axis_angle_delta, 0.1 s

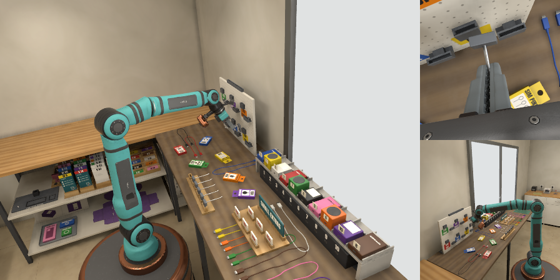R 714 170 976, 49 -8 -87, -16 -99 0, 3. Camera 97 -1264 1759, 28 83 -48, 92 -37 -11

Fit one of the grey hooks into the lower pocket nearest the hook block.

position: 2.7 1.6 0.5; rotation: 0.01 -0.05 1.00 7.3; gripper: 0.0
